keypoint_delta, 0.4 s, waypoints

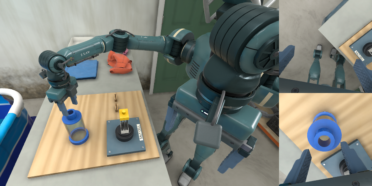R -266 451 426, 0 100 0, 23 0 97, 56. L 121 263 161, 0 100 0, -70 0 71, 110. Base. Camera 1484, 3 65 76, 100 -4 0

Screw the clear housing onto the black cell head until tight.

R491540502509500539490500460 L499501500 B500500500
